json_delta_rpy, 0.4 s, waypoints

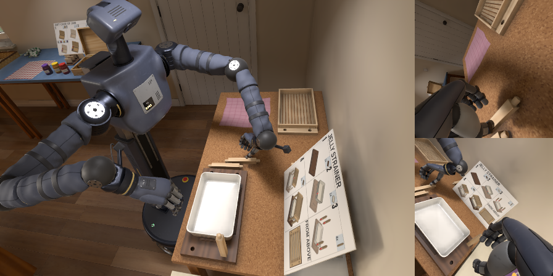R 441 -350 310, 0 0 -100, 82 57 1, 34, tips 15 22 124, 21 72 125, 4 71 125, -12 72 122, -28 74 109. L 480 112 66, -44 -18 -88, 37 -93 0, 31, tips 15 -24 124, 21 -69 125, 4 -70 125, -13 -70 122, -27 -72 109. Base. Camera 822 -583 917, -45 57 -68, 86 49 -16

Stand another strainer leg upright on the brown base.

{"right": {"position": {"x": 0.2, "y": -0.2, "z": -0.2}, "thumb": {"thumb_x": -0.2, "thumb_y": -0.1, "thumb_z": 0.0}, "index": {"index_x": 0.0, "index_y": 0.2, "index_z": 0.0}, "little": {"little_x": 0.0, "little_y": 0.2, "little_z": 0.0}}, "left": {"position": {"x": 0.0, "y": -1.1, "z": -47.8}, "rotation": {"roll": 0.0, "pitch": -0.1, "yaw": 0.0}, "thumb": {"thumb_x": 0.1, "thumb_y": 0.0, "thumb_z": 0.0}, "index": {"index_x": 0.0, "index_y": -0.1, "index_z": 0.0}, "little": {"little_x": 0.0, "little_y": -0.1, "little_z": 0.0}}}
